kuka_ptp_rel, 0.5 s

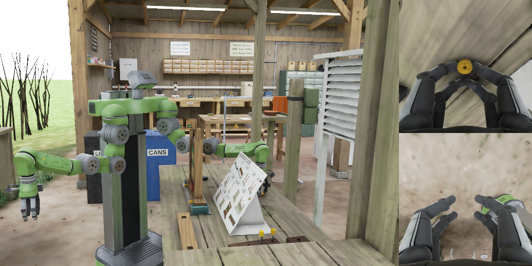R joints 83 7 84 22 118 151 -114, 140 -676 765, 1 0 -100, -85 53 -1, 34, tips 19 -25 147, 18 25 147, -18 24 146, -18 -25 147. L joints 13 50 32 18 137 123 -150, 672 338 714, 0 0 -100, -7 -100 0, 23, tips 18 18 146, 18 -21 146, -18 -6 145, -18 5 145. Torso joints 466. Base. Camera 1528 -1188 1364, -64 75 -18, 76 65 1

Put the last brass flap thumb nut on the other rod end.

L: PTP_REL {A1 -0.03, A2 0.86, A3 3.43, A4 -1.87, A5 -2.35, A6 3.85, A7 -2.32}
L: GRIP(7.7)
L: SET_thumb({thumb_x 0.0, thumb_y -0.8, thumb_z 0.0})
L: SET_index({index_x 0.0, index_y 0.6, index_z -0.7})
L: SET_middle({middle_x 0.0, middle_y 0.8, middle_z -0.7})
L: SET_ring({ring_x 0.0, ring_y -0.8, ring_z -0.8})
